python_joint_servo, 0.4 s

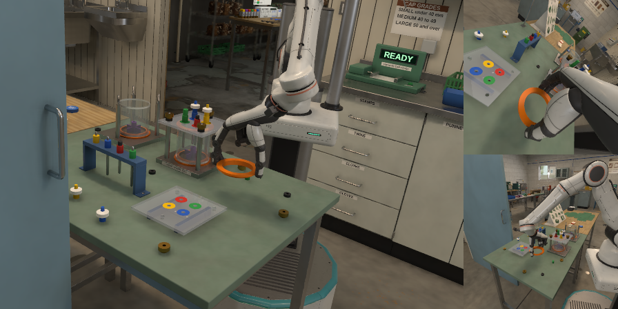R joints -5 28 107 -59 80 112, 555 -89 102, 0 0 -100, -34 -94 0, 112, tips 21 0 177, 34 133 178, 9 133 178, -14 60 80, -31 59 72. Torso joints 540. Base. Camera 1745 91 611, -92 -16 -37, -21 97 11
arm.servo_j([-0.082, 0.488, 1.859, -1.029, 1.393, 1.962])
arm.gripper.move(0.112)
arm.move_thumb(0.021, 0.000, 0.177)
arm.move_index(0.034, 0.133, 0.178)
arm.move_middle(0.009, 0.133, 0.178)
arm.move_ring(-0.014, 0.060, 0.080)
arm.move_little(-0.031, 0.059, 0.072)
torso.move(0.540)
base.move(0.000, 0.000, 0.000)

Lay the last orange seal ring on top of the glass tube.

arm.servo_j([-0.080, 0.338, 1.807, -1.074, 1.608, 1.754])
arm.gripper.move(0.098)
arm.move_thumb(0.022, 0.014, 0.179)
arm.move_index(0.033, 0.126, 0.179)
arm.move_middle(0.009, 0.124, 0.178)
arm.move_ring(-0.015, 0.062, 0.079)
